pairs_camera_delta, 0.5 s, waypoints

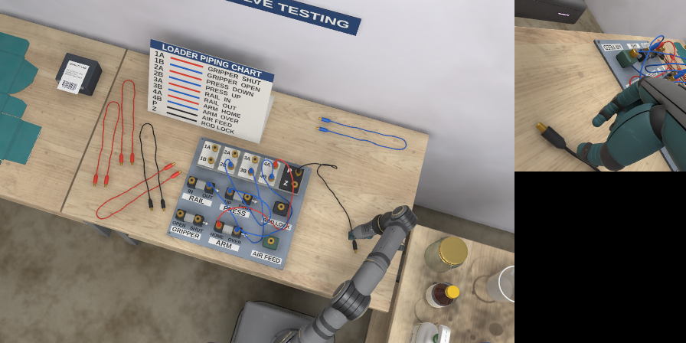R 329 216 1919, -2 30 95, -100 7 -4, 13, tips 12 21 104, 13 57 105, 6 37 62. Base. Camera 1957, 2 -29 -96

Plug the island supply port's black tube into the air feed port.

position x=-2 y=+33 z=+53 rotation rx=+0.9 ry=+0.3 rz=-0.8 grip=-1 thumb thumb_x=+0 thumb_y=+0 thumb_z=+0 index index_x=-1 index_y=+0 index_z=+0 middle middle_x=+0 middle_y=-1 middle_z=+0 | base forward=+0 left=+0 turn_left=+0.0
